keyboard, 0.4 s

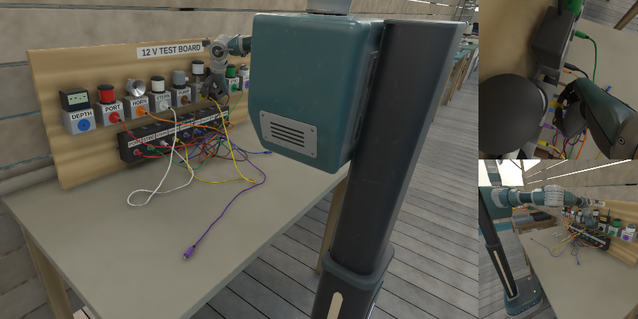R -120 351 1185, -60 80 -9, 59 51 63, 0, tips 16 37 105, 18 58 108, 7 45 62, -10 44 56, -22 42 51. Base. Camera 557, 2 46 89, 100 -5 0

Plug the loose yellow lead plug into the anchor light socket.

> d9 f3 s2 B 0 0 0.1
